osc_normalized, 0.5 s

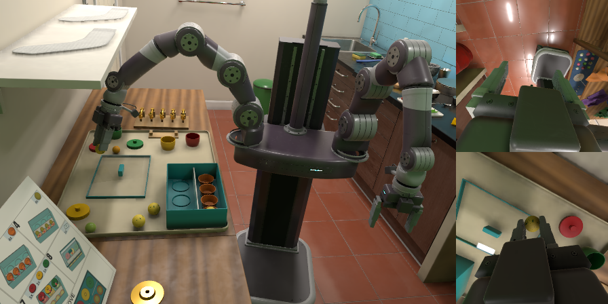R 205 -667 75, 28 -24 -93, -61 -79 1, 31. L 351 271 26, 0 0 -100, 0 -100 0, 94. Base. Camera 1191 -152 681, -86 -7 -50, -13 99 8

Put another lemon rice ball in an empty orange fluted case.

[0.267, 0.668, 0.111, 0.012, -0.002, 0.401, 0.38, 0.001, 0.003, -0.001, 0.000, 0.000, 0.000, -1.00, 0.000, 0.000, 0.000]
